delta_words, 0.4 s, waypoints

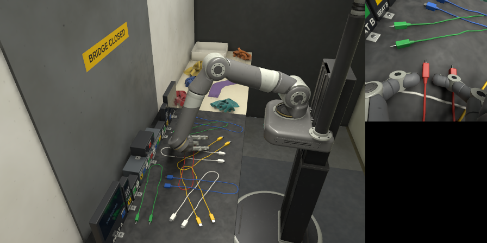R -18 1038 1232, 11 68 72, 99 -11 -4, 21, tips 0 -23 157, 30 125 156, 0 21 160, -30 126 155. Camera 1047, -2 58 82, 100 3 0

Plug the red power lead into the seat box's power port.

R right 1 near 1 tipaway 0 close 9t500504501i500500500m500495500r500498502
